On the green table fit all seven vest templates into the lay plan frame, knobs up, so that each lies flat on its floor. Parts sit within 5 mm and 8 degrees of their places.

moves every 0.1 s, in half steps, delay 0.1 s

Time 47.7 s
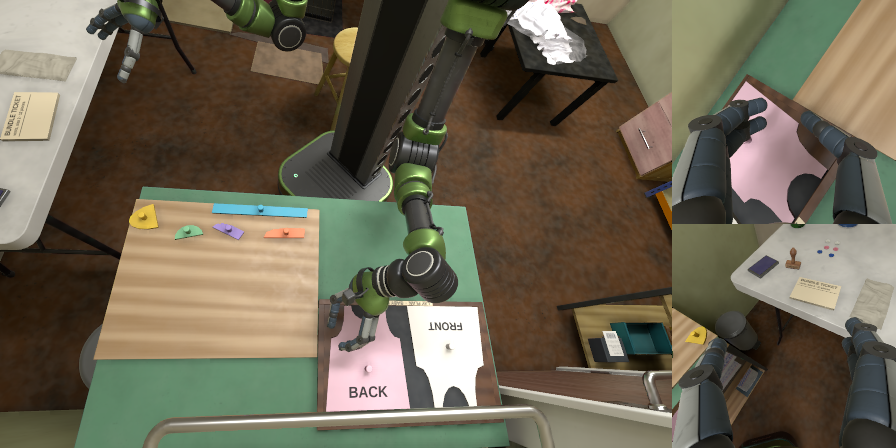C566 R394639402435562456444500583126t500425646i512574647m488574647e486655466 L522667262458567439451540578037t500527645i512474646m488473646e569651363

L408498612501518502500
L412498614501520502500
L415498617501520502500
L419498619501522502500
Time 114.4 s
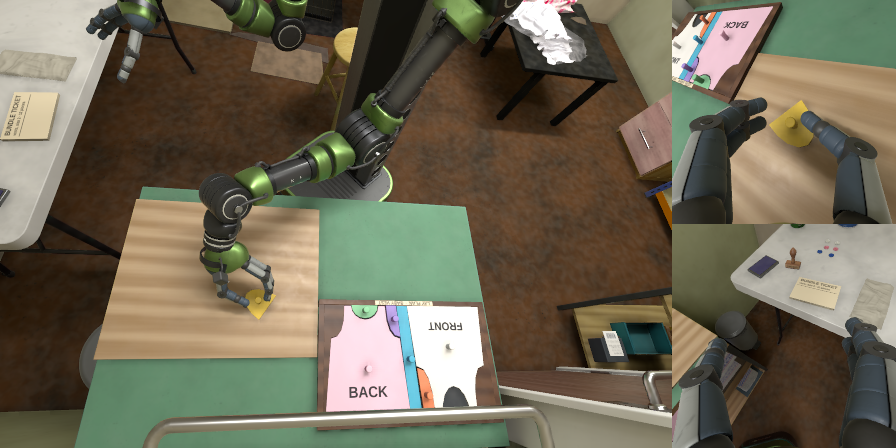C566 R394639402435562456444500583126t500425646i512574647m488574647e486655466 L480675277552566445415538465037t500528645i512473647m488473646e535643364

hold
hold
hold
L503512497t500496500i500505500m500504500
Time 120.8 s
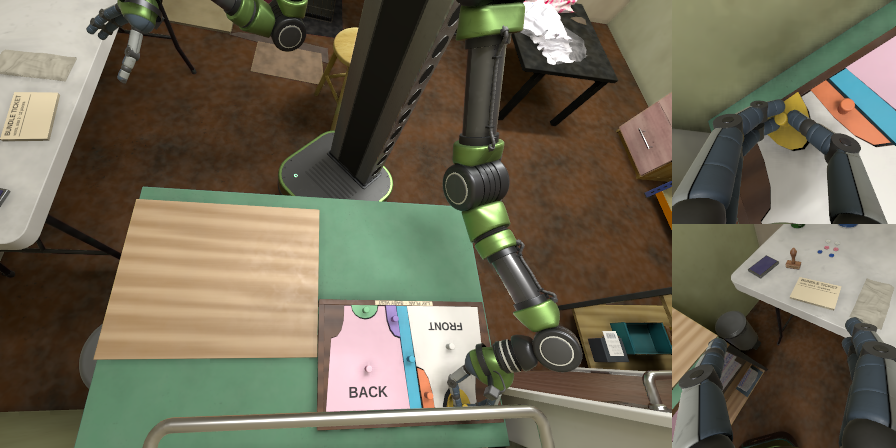C566 R394639402435562456444500583126t500425646i512574647m488574647e486655466 L595679221479569431420529553004t500512645i512493646m488489647e594632332

hold
L500496503
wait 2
L499498506498500504500
L499502506497500505500
L499506506
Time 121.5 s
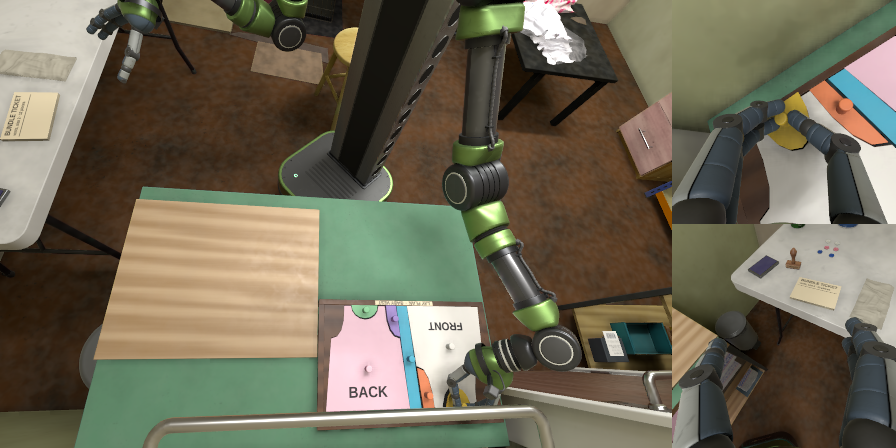C566 R394639402435562456444500583126t500425646i512574647m488574647e486655466 L595680221478569431420528553004t500512645i512493646m488489647e594632333

L500510503
L500510503498500501500
L501510502
L504506499
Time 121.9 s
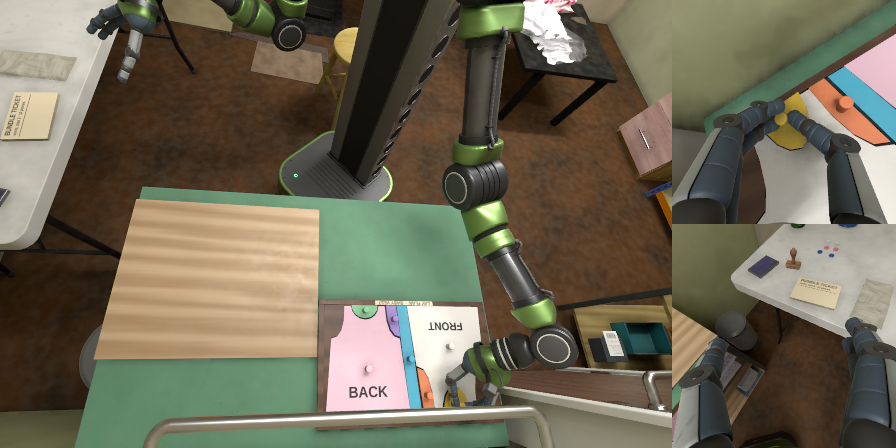C566 R394639402435562456444500583126t500425646i512574647m488574647e486655466 L595681221477568430420528553004t500512645i512493646m488489647e594632333

L506504498499500498500
L506502498495500494500
L501504502491500489500
L497506505489500486500
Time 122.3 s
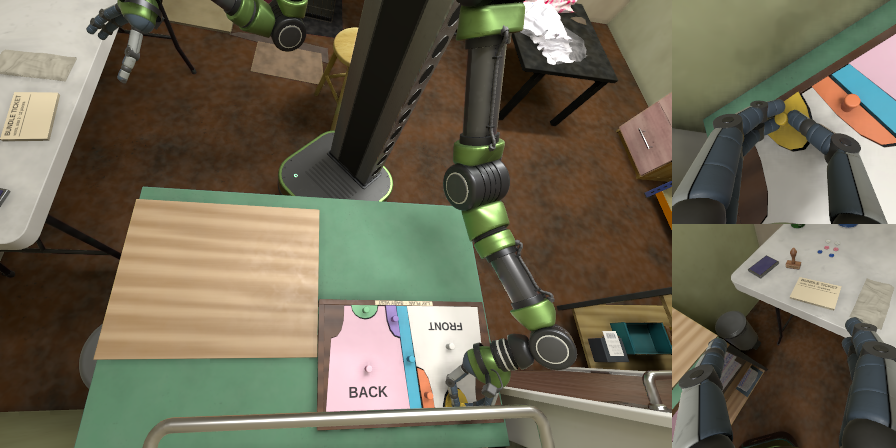C566 R394639402435562456444500583126t500425646i512574647m488574647e486655466 L596683221479567429420530552004t500512645i512493646m488489647e594633333

L497506505489500486500t500494498m500507497
L497504505491500489500
L497502505494500492500
hold
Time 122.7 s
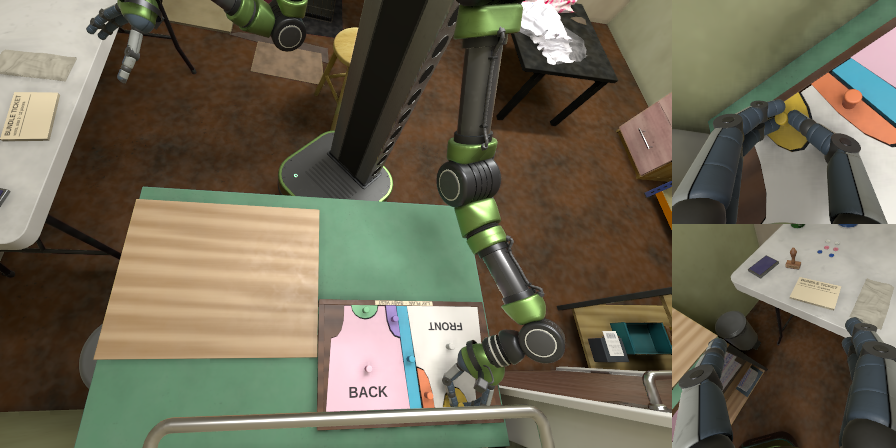C566 R394639402435562456444500583126t500425646i512574647m488574647e486655466 L595683221483564425423539550004t500512645i512493646m488489646e592635336

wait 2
L500500503
Lm500508497
Lt500493497i500504498m500509496
Lt500492497i500505498
hold
Lt500494498i500504499m500507497
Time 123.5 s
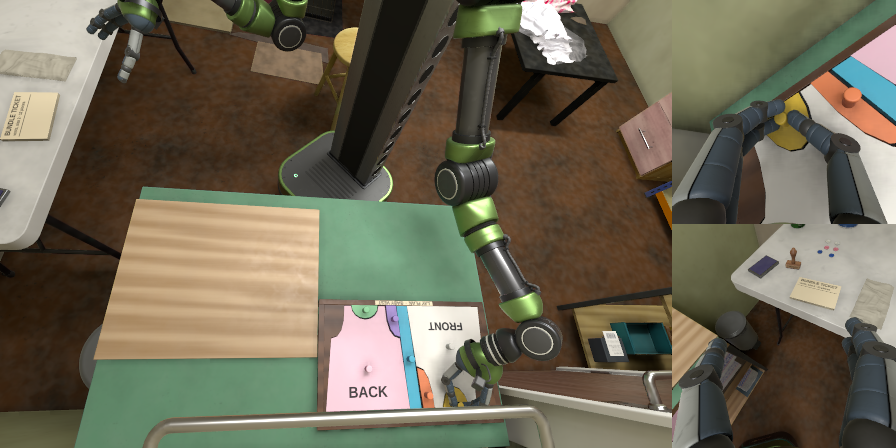C566 R394639402435562456444500583126t500425646i512574647m488574647e486655466 L595684221484564425423539550005t500512645i512491646m488488647e592636337

L500498503t500498499i500501499m500502499
L500496503t500501500i500499500m500499500
L500494503t500503500i500498500m500498500
L500492503t500504500i500497500m500497500
L501490502t500505500i500496500m500496500
L501484502t500514501i500483500m500487500
L501472502t500520501i500477500m500481500
L500458503t500516501
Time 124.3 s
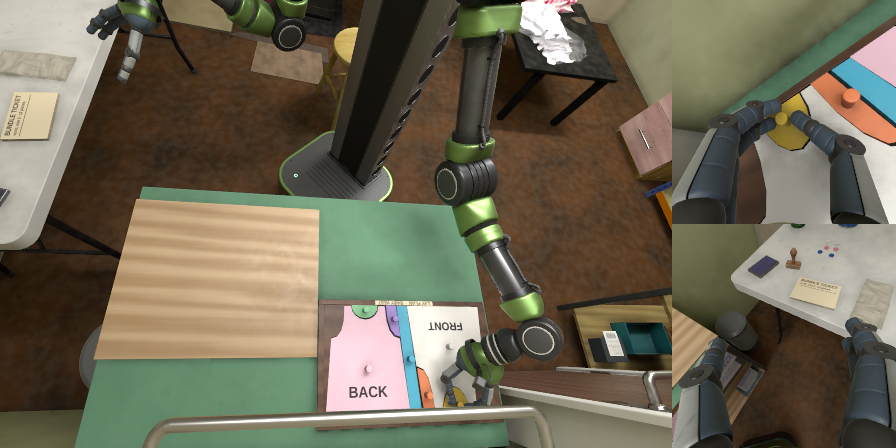C566 R394639402435562456444500583126t500425646i512574647m488574647e486655466 L595682221484564425423539550022t500521645i512483646m488480647e591636337

L500436503m500490500
L500416503
L499396506
L499384508
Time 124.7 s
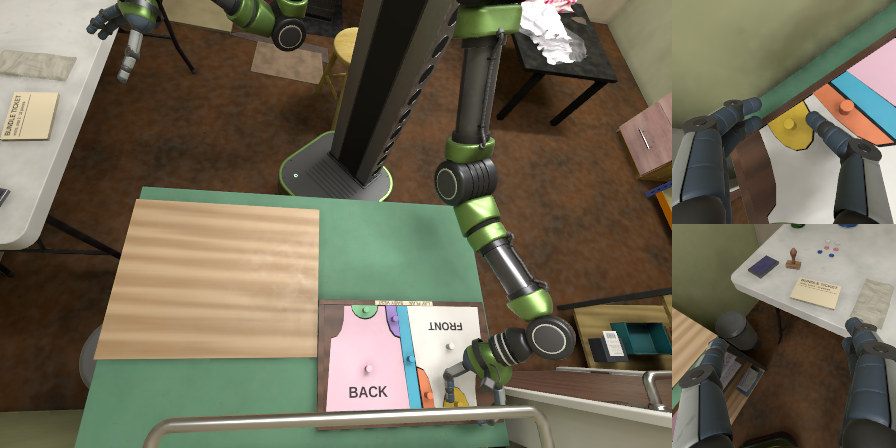C566 R394639402435562456444500583126t500425646i512574647m488574647e486655466 L595671221484564425423539550049t500534646i512467646m488467647e592636337

L498386517
L498398525
L495426538
L493454548
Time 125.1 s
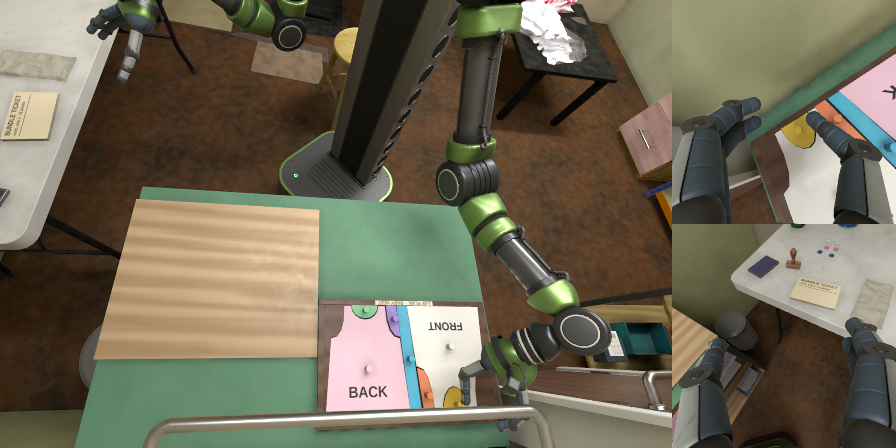C566 R394639402435562456444500583126t500425646i512574647m488574647e486655466 L595656224484564425423539550049t500534646i512467646m488467647e592636336

L493476548
L495488541
hold
L499498514
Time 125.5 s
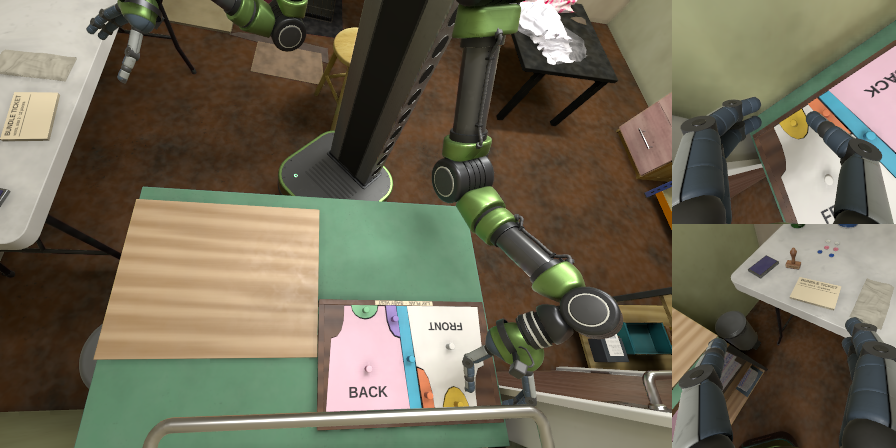C566 R394639402435562456444500583126t500425646i512574647m488574647e486655466 L594652230484564425423539550049t500534646i512467646m488467647e591639341

hold
hold
hold
hold
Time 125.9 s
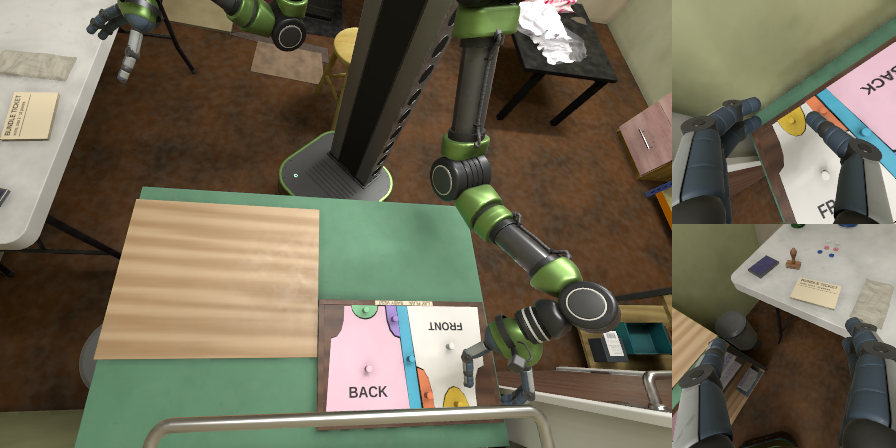C566 R394639402435562456444500583126t500425646i512574647m488574647e486655466 L594652231484564425423539550049t500534646i512467646m488467647e591639341

hold
hold
hold
hold
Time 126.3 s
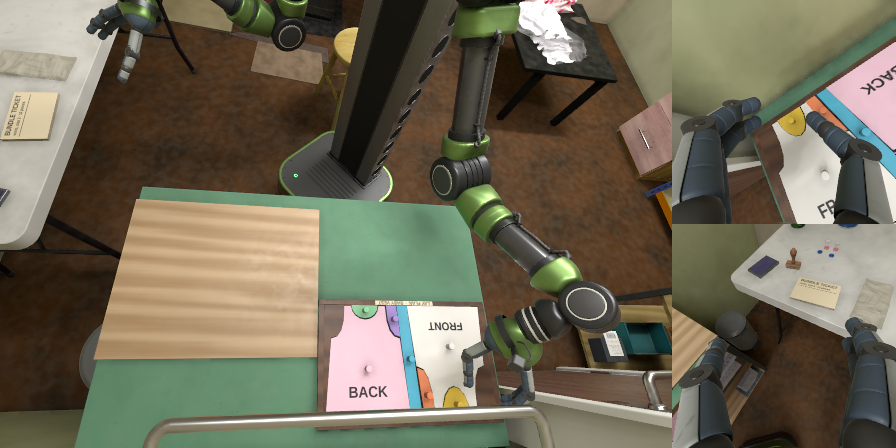C566 R394639402435562456444500583126t500425646i512574647m488574647e486655466 L594652231484564425423539550049t500534646i512467646m488467647e591639341

hold
hold
hold
hold
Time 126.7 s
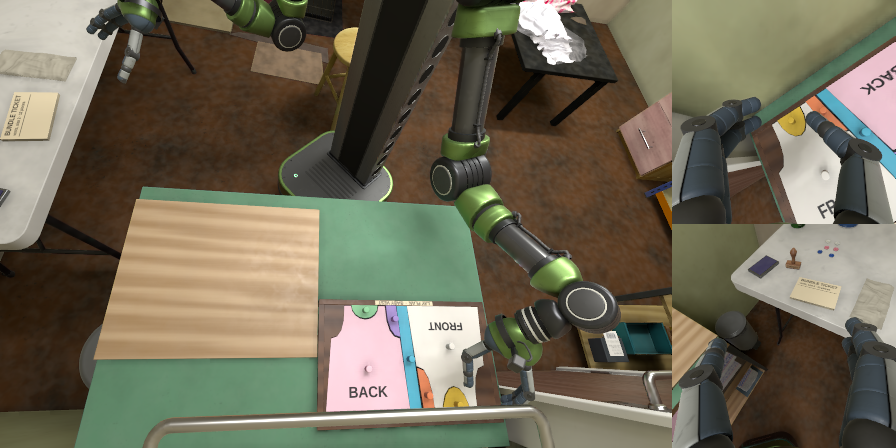C566 R394639402435562456444500583126t500425646i512574647m488574647e486655466 L594652231484564425423539550049t500534646i512467646m488467647e591639341

done
